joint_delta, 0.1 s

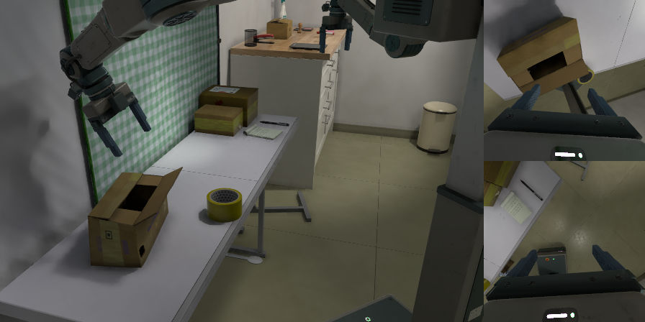R joints 48 0 68 0 -116 0, 724 -239 344, 0 0 -100, 0 -100 0, 110. L joints -23 79 77 106 -80 8, 348 662 257, -13 -40 -91, 50 -82 29, 95. Torso joints 917. Camera -621 882 626, 81 -43 -41, -47 -88 1

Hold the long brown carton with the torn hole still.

L470489386571521455500
